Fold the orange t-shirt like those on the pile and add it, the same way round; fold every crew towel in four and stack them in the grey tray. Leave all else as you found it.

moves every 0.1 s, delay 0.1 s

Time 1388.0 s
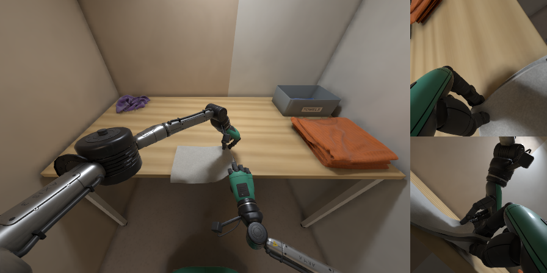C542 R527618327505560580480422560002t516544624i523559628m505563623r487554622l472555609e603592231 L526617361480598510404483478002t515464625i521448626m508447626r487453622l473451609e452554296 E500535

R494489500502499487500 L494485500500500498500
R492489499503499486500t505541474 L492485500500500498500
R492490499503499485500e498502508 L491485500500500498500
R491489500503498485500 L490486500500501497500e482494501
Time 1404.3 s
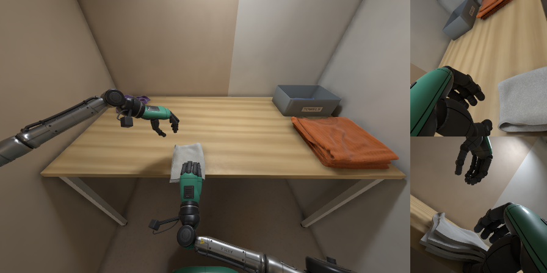C542 R483620328497553585498415553045t515517624i521579626m504574625r487575622l473586610e567604249 L463590356515598513413519455030t515476624i521431625m504430625r488430622l472428609e392553271 E500535

R500499500t500504500i500494500m500495500r500495500 L475488499503488494500
R500500501t500504500i500494500m500495500r500495500 L474489498503487494500
R500501502t500504500i500494500m500495500r500495500 L474490498503487494500
R500502501t500504500i500494500m500495500r500495500 L474491498503488494500
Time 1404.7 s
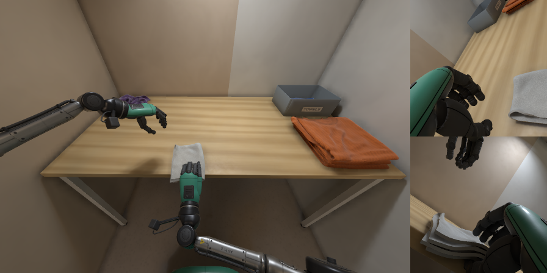C542 R483620328497553585498415553033t515521624i521571626m504568625r487568622l472590609e567604249 L453585356520596520425528440030t515476624i521431625m504430625r488430622l472428609e384550262 E500535

R500502500t500504500i500494500m500495500r500495500 L475493498503489495500
R500503499t500504500i500494500m500495500r500495500 L478494498502491496500
R500503498t500504500i500494500m500495500r500495500 L482496498502493497500
R500503498t500504500i500494500m500495500r500494500 L488497498501495497500
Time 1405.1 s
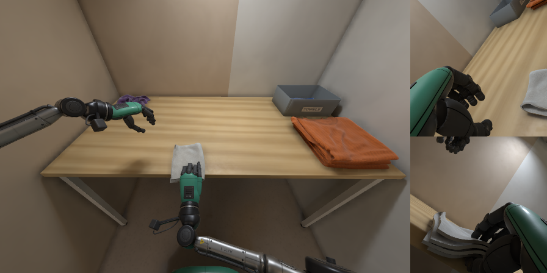C542 R483621329497553585498415553024t515525624i521565626m504563625r487563622l472590609e566604249 L445582355523594526435535432030t515476624i521431625m504430625r488430622l472428609e379548253 E500535

R500502498t500504500i500493500m500495500r500494500 L493499499501496498500
R500502498t500505500i500493500m500495500r500494500 L497499500
R501502498t500505500i500492500m500494500r500494500
R501502499t500505500i500491499m500494499r500494499
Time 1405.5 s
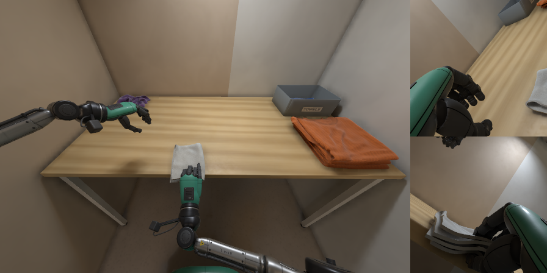C542 R483622328497553585498415553014t515529625i521558627m504558626r487556622l472590609e566605249 L441582355524593529441538429030t515476624i521431625m504430625r488430622l472428609e378546250 E500534

R500502499t500506500i500489498m500493499r500493499 L500500500
Rt500508499i500493498m500492498r500493499
Rt500503499
Rt501514496i498489497m500494497
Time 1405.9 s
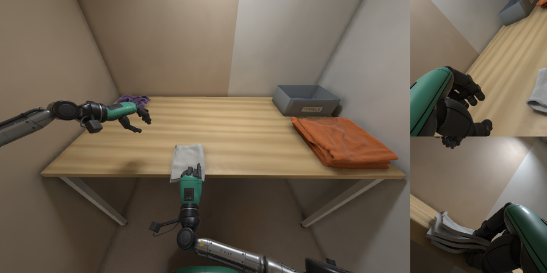C542 R483622328497553585498415553010t515529626i522555627m504555627r487551623l472590609e566605249 L441582355524593529440538429030t515476624i521431625m504430625r488430622l472428609e378546250 E500534

Rt503531488i497480492m500490494r502494497l501499500
Rt505545478i497473487m501486492r502492496
Rt506547475i496473486m501485492l501498501
Rm501486492l500497501
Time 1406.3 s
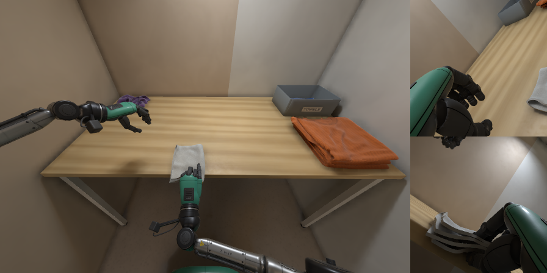C542 R483622328497553585498415553005t516532625i523552626m504553626r487549622l472589609e566605249 L441582355524593529440538429030t515476624i521431625m504430625r488430622l472428609e378546250 E500534

hold
Rl500499500
Ri496472485
R501502500
R501500500l500499500
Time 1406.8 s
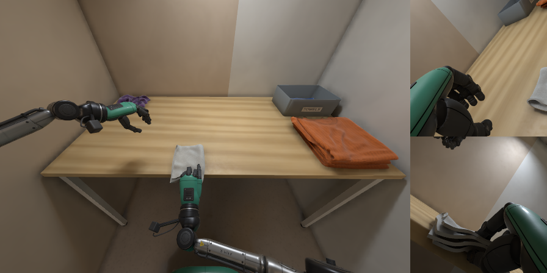C542 R483622328497553585498415553005t515533625i522553626m507553626r487548622l472586610e566605249 L441582355524593529440538429030t515476624i521431625m504430625r488430622l472428609e378546250 E500534

R501497500498500500500
R500494500497500500500
R500490500496500500500
R500487500496500500500
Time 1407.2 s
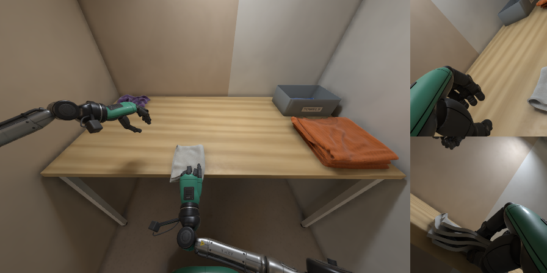C542 R484621328497554584498416554004t516533625i522552626m507553626r487547621l472585610e567605248 L441582355524593529440538429030t515476624i521431625m504430625r488430622l472428609e378546250 E500534

R501483501495500500500
R500480501495500500500r501496498e502498504
R500477501494500500500
R500476502493500500500
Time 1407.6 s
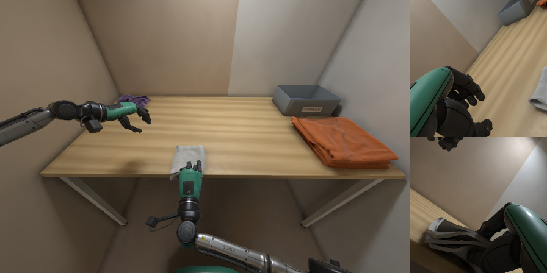C542 R484615328497559581498419559004t516533625i522552626m507553626r488545621l472585610e568604249 L441582355524593529440538429030t515476624i521431625m504430625r488430622l472428609e378546250 E500534

R501473505490501500500
R501471509488501500500
R501470514487501500500
R500470519487501500500e483494519
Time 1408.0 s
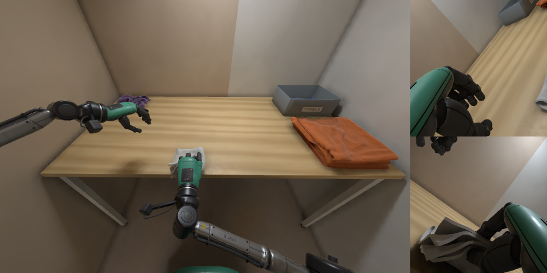C542 R484606329498568573498427568004t516533625i522552626m507553626r488545620l472585610e565604250 L441582355524593529440538429030t515476624i521431625m504430625r488430622l472428609e378546250 E500535

R501471521486501500500
R501473522486501500500t506545475
R502475522487502500500
R504475523488503500500i496473486e481484529
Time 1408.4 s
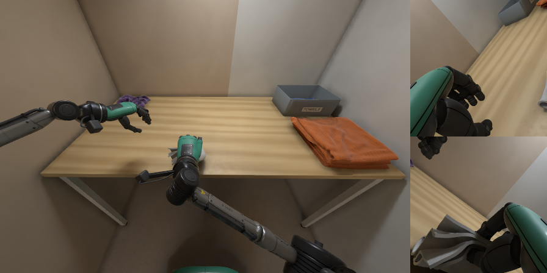C542 R484593337499583556499444583004t516533625i522552626m507553626r488544620l472585610e557601258 L441582355524593529440538429030t515476624i521431625m504430625r488430622l472428609e378546250 E500535

R505476524488504501500e486478534
R507478526488505501500e487476533
R508479526488505501500e490473532
R510480525488505501500e496469533
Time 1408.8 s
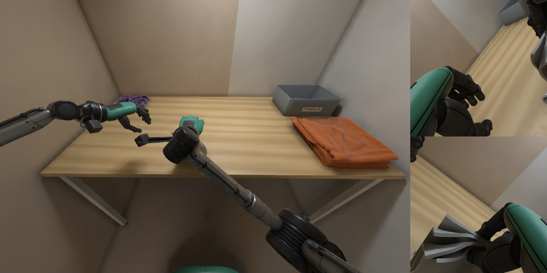C542 R485585345501590543503457590004t515533625i522552626m507553625r488544620l472585610e551593271 L441582355524593529440538429030t515476624i521431625m504430625r488430622l472428609e378546249 E500534

R511479524489505501500e500467531
R513480522491506501500e501468527
R515482520493507501500e502472522
R518482519494508501500e501477517
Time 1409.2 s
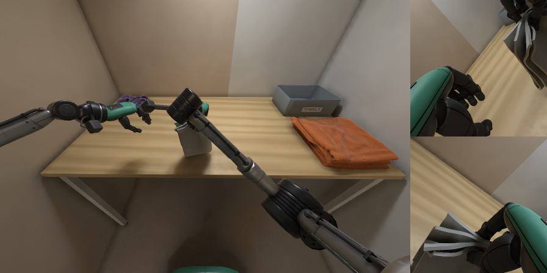C542 R490577356503596526511474596004t515532625i521551626m507553625r488544620l472585610e550581283 L441582355524593529440538429030t515476624i521431625m504430625r488430622l472428609e378546250 E500534

R521483519495509501500
R523484518495509501500
R525484517495509501500
R526484516496508501500
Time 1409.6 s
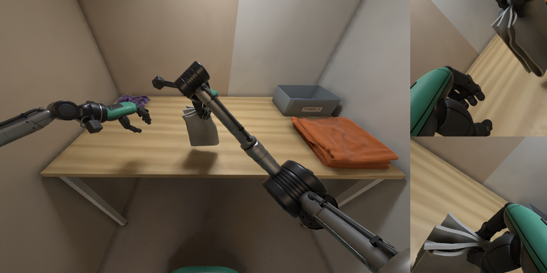C542 R498570364504598518524482595004t515532625i521551626m507553625r488544620l472585610e550572289 L441582355524593529440538429030t515476624i521431625m504430625r488430622l472428609e378546249 E500535

R526485514496509501500
R527487512496509501500
R527487509496508501500
R527487508498508501500m498486493
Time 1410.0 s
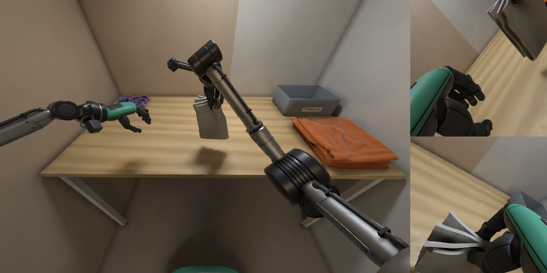C542 R509564369504599511535488593004t514532625i521551626m507553625r488544620l472585610e550566292 L441582355524593529440538429030t515476624i521431625m504430625r488430622l472428609e378546249 E500534

R527487507499508501500
R527489506499508500500
R526490505499507500500
R524491504499506500500
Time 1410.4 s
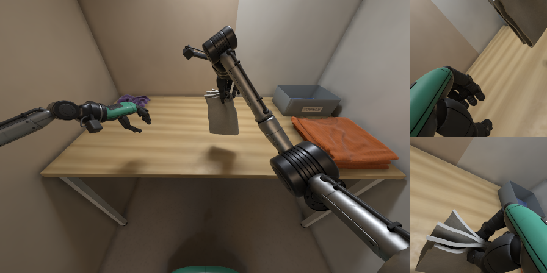C542 R520559373504600508546491589004t515532625i521551626m509552625r488544620l472585610e553562294 L441582355524593529440538429030t515476624i521431625m504430625r488430622l472428609e378546250 E500534

R522492503499506500500
R519493503499505500500
R516494502499504500500
R515495501500504500500
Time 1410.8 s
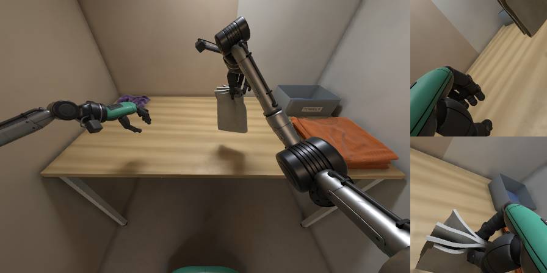C542 R529556374504600506553492585004t514532625i521551626m509552625r488544620l472585610e556560295 L441582355524593529440538429030t515476624i521431625m504430625r488430622l472428609e378546250 E500534

R512496501500503500500
R509497501500502501500
R506497500
R504499500499501500500
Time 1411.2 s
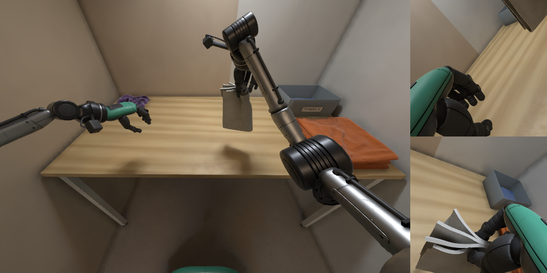C542 R534555375504600506556493583004t514532625i521551626m509552625r488544620l472585610e558559295 L441582355524593529440538429030t515476624i521431625m504430625r488430622l472428609e378546250 E500534

hold
R500499500
hold
hold
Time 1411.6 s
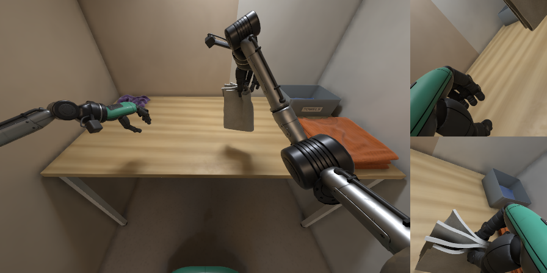C542 R535554375504600505557493582004t514532625i521551626m509552625r488544620l472585610e558558295 L441582355524593529440538429030t515476624i521431625m504430625r488430622l472428609e378546249 E500534

hold
hold
hold
hold
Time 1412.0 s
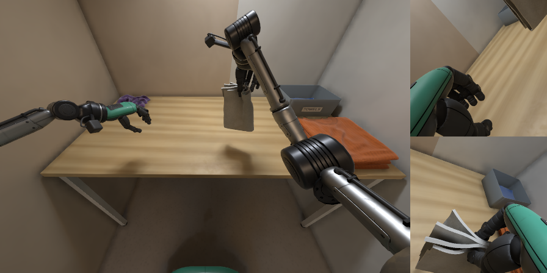C542 R535554375504600505557493582004t514532625i521551626m509552625r488544620l472585610e558558295 L441582355524593529440538429030t515476624i521431625m504430625r488430622l472428609e378546250 E500534

hold
hold
hold
hold
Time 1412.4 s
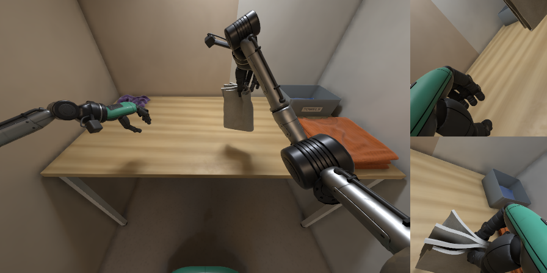C542 R535554375504600505557493582004t514532625i521551626m509552625r488544620l472585610e558558295 L441582355524593529440538429030t515476624i521431625m504430625r488430622l472428609e378546249 E500534

hold
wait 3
B502496502
B505489506
B509479511
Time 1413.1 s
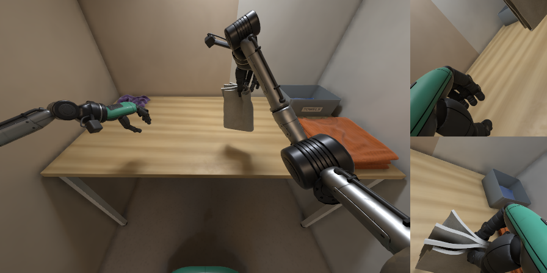C542 R535554375504600505557493582004t514532625i521551626m509552625r488544620l472585610e558558295 L441582355524593529440538429030t515476624i521431625m504430625r488430622l472428609e378546250 E500535

B513471516
B518463521
B521457525
B524451528
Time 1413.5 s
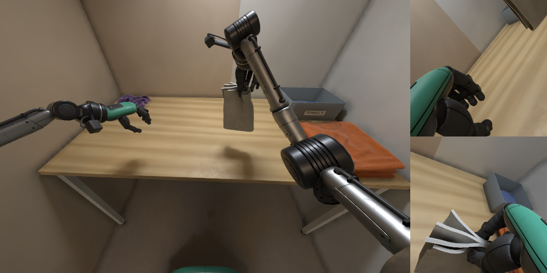C542 R535554375504600505557493582004t514532625i521551626m509552625r488544620l472585610e558558296 L441582355524593529440538429030t515476624i521431625m504430625r488430622l472428609e378546250 E500534

B527445531
B529440534
B531437536
B532435537
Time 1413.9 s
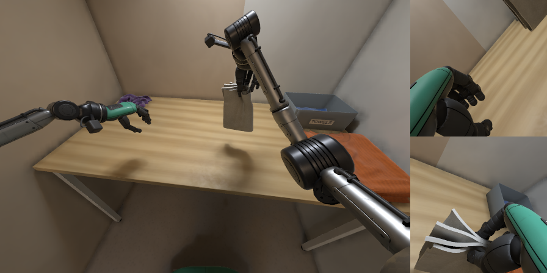C542 R535554375504600505557493582004t515532625i521551626m509552625r488544620l472585610e561558298 L441582355524592529441538429030t515476624i521431625m504430625r488430622l472428609e381546250 E500534

B533434537
B533434538
B533435537
B531437536
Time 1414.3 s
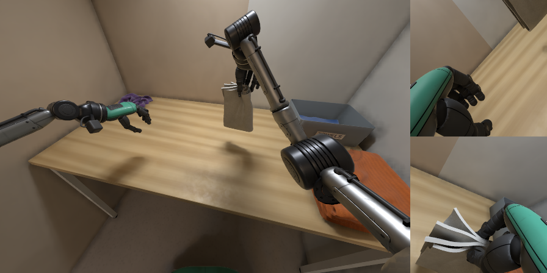C542 R535554375504600505557493582004t515532625i521551626m509552625r488544620l472585610e560558298 L441582355524593529440538429030t515476624i521431625m504430625r488430622l472428609e381546250 E500534

B529441533
B526445531
B524451528
B521457524
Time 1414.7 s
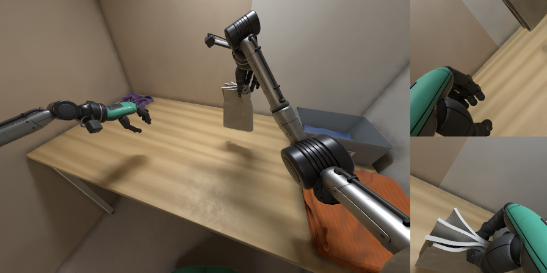C542 R535554375504600505557493582004t515532625i521551626m509552625r488544620l472585610e557558295 L441582355524593529440538429030t515476624i521431625m504430625r488430622l472428609e377546249 E500534

B517464520
B513472516
B509481511
B505490506
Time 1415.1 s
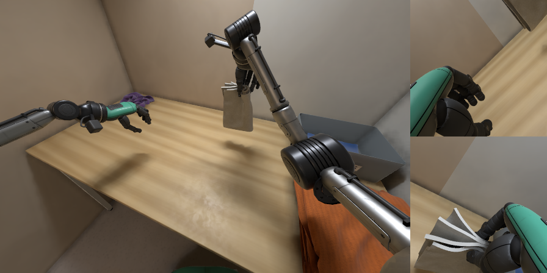C542 R535554375504600505557494582004t516532625i521551626m509552625r488543620l472585610e557558295 L441582355524593529440537429030t515476624i521431625m504430625r488430622l472428609e377546249 E500535

hold
hold
hold
hold
